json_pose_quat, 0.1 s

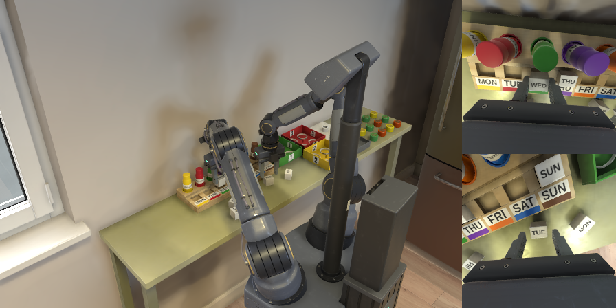R 419 -264 54, 0 0 -100, -44 -90 0, 51. L 533 -95 65, -1 0 -100, -14 -99 0, 35. Camera -459 908 1053, 58 -62 -53, -74 -67 -2
{"right": {"position": [0.419, -0.264, 0.054], "rotation": [0.001, 0.975, -0.224, 0.000], "gripper": 0.051}, "left": {"position": [0.533, -0.095, 0.065], "rotation": [0.001, 0.998, -0.069, -0.003], "gripper": 0.035}}

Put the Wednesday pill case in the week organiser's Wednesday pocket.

{"right": {"position": [0.420, -0.264, 0.054]}, "left": {"position": [0.534, -0.095, 0.062], "rotation": [0.001, 0.998, -0.070, -0.002], "gripper": 0.031}}
